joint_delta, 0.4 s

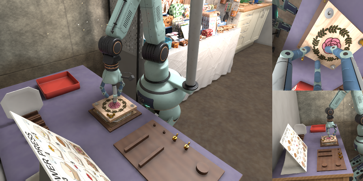R joints -11 -3 132 -4 40 9, 300 55 67, 0 -1 -100, 100 7 0, 48, tips 0 -32 147, 27 16 147, -28 16 147. Torso joints 149. Base. Camera 690 650 560, -56 -62 -54, -75 66 1

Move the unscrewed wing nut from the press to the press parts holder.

R516463548508483361499i498499499m501500500 B500500500
